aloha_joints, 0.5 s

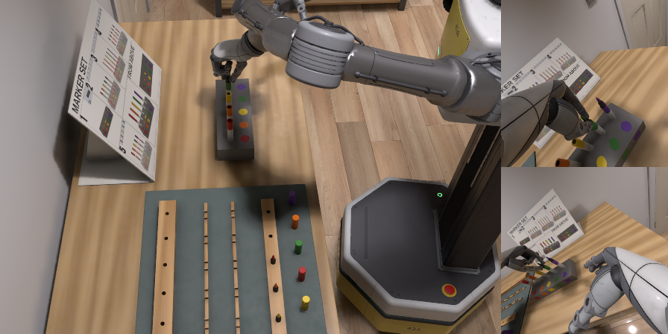R joints 30 81 -40 118 -87 28 -103, 526 -187 139, -2 90 -43, 91 -16 -38, 104, tips 9 -10 133, 25 112 135, 6 113 135, -11 113 131. L joints 108 43 -104 96 -112 49 -101, 659 17 133, 6 -2 -100, -98 20 -6, 0, tips 17 -40 134, 17 -63 135, 7 -48 71, -11 -45 63. Torso joints 660. Base. Camera 460 1104 1145, 8 -62 -78, -99 -13 0
[1.886, 0.743, -1.823, 1.671, -1.947, 0.849, -1.761, 0.00, 0.017, -0.040, 0.134, 0.017, -0.063, 0.135, 0.007, -0.048, 0.071, -0.011, -0.045, 0.063, 0.524, 1.412, -0.692, 2.052, -1.516, 0.496, -1.802, 1.00, 0.009, -0.010, 0.133, 0.025, 0.112, 0.135, 0.006, 0.113, 0.135, -0.011, 0.113, 0.131, 0.660, 0.000, 0.000, 0.000]

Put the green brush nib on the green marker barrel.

[1.885, 0.743, -1.823, 1.671, -1.947, 0.849, -1.761, 0.06, 0.016, -0.035, 0.134, 0.017, -0.067, 0.135, 0.007, -0.048, 0.073, -0.011, -0.044, 0.065, 0.524, 1.412, -0.692, 2.052, -1.517, 0.495, -1.803, 1.00, 0.009, -0.010, 0.133, 0.025, 0.112, 0.135, 0.007, 0.113, 0.135, -0.011, 0.113, 0.131, 0.660, 0.000, 0.000, 0.000]
